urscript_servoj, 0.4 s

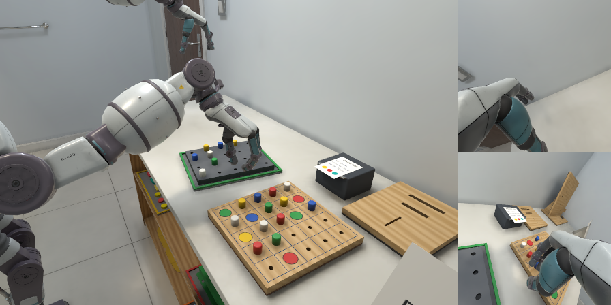R joints 25 30 1 98 -5 -98 66, 637 -550 116, 1 0 -100, 31 -95 0, 22, tips 21 37 153, 33 79 154, 9 79 154. L joints 102 22 -95 76 59 -65 63, 879 -3 340, 0 0 -100, -100 0 0, 119, tips 22 14 152, 30 -130 154, 6 -130 154. Torso joints 548. Camera 174 -1078 512, 55 69 -47, 77 -64 -3
servoj([0.4418, 0.5213, 0.0193, 1.7070, -0.0897, -1.7036, 1.1491]) # right
rq_move(208) # right
set_thumb([0.021, 0.037, 0.153]) # right
set_index([0.033, 0.079, 0.154]) # right
set_middle([0.009, 0.079, 0.154]) # right
servoj([1.7755, 0.3811, -1.6613, 1.3343, 1.0268, -1.1419, 1.1028]) # left
rq_move(0) # left
set_thumb([0.022, 0.014, 0.152]) # left
set_index([0.030, -0.130, 0.154]) # left
set_middle([0.006, -0.130, 0.154]) # left
set_torso([0.548])

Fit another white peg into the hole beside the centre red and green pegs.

servoj([0.3689, 0.4629, -0.0485, 1.8786, -0.1329, -1.7880, 1.1804]) # right
set_thumb([0.021, 0.036, 0.153]) # right
set_index([0.033, 0.078, 0.154]) # right
servoj([1.7769, 0.3811, -1.6611, 1.3350, 1.0259, -1.1424, 1.1034]) # left
